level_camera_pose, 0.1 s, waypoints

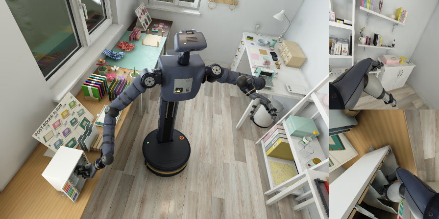R -456 1131 481, -96 -2 -28, -3 100 1, 0, tips 14 40 125, 24 53 126, 6 53 126, -10 43 56, -22 42 51. L 585 713 644, -5 58 -81, -96 20 21, 96, tips 15 12 123, 21 -106 124, 4 -106 125, -13 -107 122, -28 -104 102. Base. Camera 1263, 6 74 68, 100 -8 0
R386783370404498472497600501000t500500500i500500500m500500500r500500500l500500500 L646678411495558419404520521096t500500500i500500500m500500500r500500500l500500500 B500500500

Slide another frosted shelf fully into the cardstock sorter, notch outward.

R383783371404497472496600501001t500512496i499494498m499493497r500499500
